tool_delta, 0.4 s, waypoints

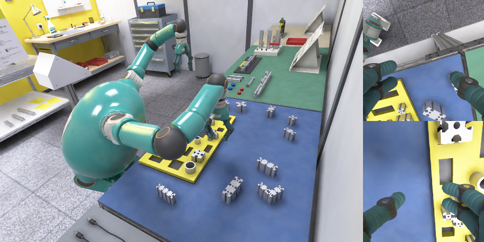R 94 556 719, 0 100 1, -84 0 54, 46, tips 0 -32 145, 12 31 146, -12 31 147. L -31 445 1251, 0 100 0, 78 1 63, 67, tips 0 43 145, 12 -41 147, -12 -41 147. Base. Camera 655, -6 55 84, 99 11 0

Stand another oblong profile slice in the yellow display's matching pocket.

R626403497501500512501t500500500i500500500m500499500 L500500500500500500501t500501500i500500500m500499500 B500500500
